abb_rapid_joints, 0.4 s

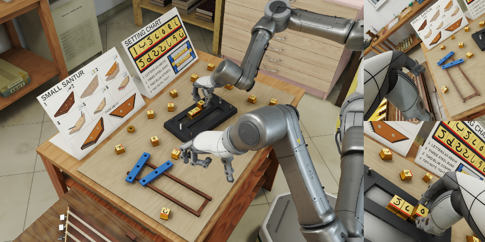R joints 92 22 -93 100 55 -86 120, 640 85 897, 0 0 -100, 96 -29 0, 20, tips 16 33 134, 25 70 135, 7 70 135, -11 46 60. L joints -19 80 63 127 94 -98 25, 380 557 1154, 0 0 -100, -100 0 0, 104, tips 9 10 133, 26 -112 135, 6 -113 135, -11 -43 72. Torso joints 668. Base. Camera 163 1063 1843, 36 -62 -70, -86 -50 0
T_ROB_R: MoveAbsJ [91.6,21.9,-93.4,100.2,55.5,-86.2,120.0], vmax, fine, tool0;
T_ROB_R: g_MoveTo 20.4;
T_ROB_R: Set_thumb [15.8,33.2,133.6];
T_ROB_R: Set_index [25.3,69.8,135.2];
T_ROB_R: Set_middle [6.6,69.8,134.9];
T_ROB_R: Set_ring [-10.8,46.2,60.0];
T_ROB_L: MoveAbsJ [-19.4,79.8,63.5,126.9,93.6,-97.6,24.7], vmax, fine, tool0;
T_ROB_L: g_MoveTo 103.7;
T_ROB_L: Set_thumb [8.8,10.1,133.0];
T_ROB_L: Set_index [25.8,-112.4,134.9];
T_ROB_L: Set_middle [6.5,-112.6,135.3];
T_ROB_L: Set_ring [-10.8,-43.1,71.9];
Set_torso [667.7];
Set_base [0.0,0.0,0.0];

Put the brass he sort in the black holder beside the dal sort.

T_ROB_R: MoveAbsJ [90.7,21.3,-93.9,99.6,54.5,-85.9,120.3], vmax, fine, tool0;
T_ROB_R: g_MoveTo 5.7;
T_ROB_R: Set_thumb [15.8,53.2,126.6];
T_ROB_R: Set_index [24.6,59.3,132.1];
T_ROB_R: Set_middle [6.7,60.5,131.0];
T_ROB_R: Set_ring [-10.8,46.1,60.3];
T_ROB_L: Set_thumb [8.8,9.9,133.1];
T_ROB_L: Set_index [25.9,-112.5,134.8];
T_ROB_L: Set_ring [-10.8,-43.1,71.8];
Set_base [-0.1,0.1,0.0];
